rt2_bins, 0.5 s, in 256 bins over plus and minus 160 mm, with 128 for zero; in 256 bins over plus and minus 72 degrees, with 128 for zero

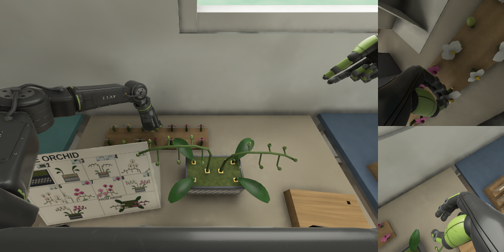R 431 -366 435, -2 55 -83, 44 -74 -50, 25, tips 15 27 124, 23 67 125, 6 67 125, -10 40 66, -21 39 60. L 539 161 83, 52 -24 -82, 85 1 53, 0, tips 15 -39 124, 23 -54 126, 6 -53 125, -10 -41 61, -22 -40 56. Base. Head 0 54. Camera 96 -1 681, 58 0 -81, 0 -100 0

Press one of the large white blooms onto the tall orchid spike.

0 128 128 128 128 128 128 189 128 128 128 128 128 128 128 128 128 128 128 128 128 128 128 127 116 149 128 128 123 254 128 128 128 128 128 128 128 128 128 128 128 128 128 128 128 128 128 128 128 128
